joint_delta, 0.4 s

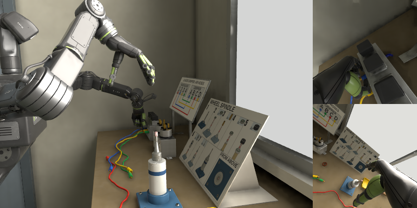R joints 99 55 -50 111 -99 111 -131, 431 -263 368, 0 0 -100, 100 0 0, 96, tips 15 -12 123, 21 106 124, 4 106 125, -13 107 122, -28 104 102. L joints 98 52 -117 73 -103 73 -60, 570 437 41, 16 -26 -95, 0 -97 26, 14, tips 16 -27 107, 17 -67 108, 7 -45 69, -10 -42 60, -22 -40 54. Torso joints 413. Base. Camera 352 -1050 418, 19 97 -15, 98 -20 -3

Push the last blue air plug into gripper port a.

R500500500501501501501500 L548547503591480533503498t500499500i500501499m499501504r500501504l500501504 B500500500
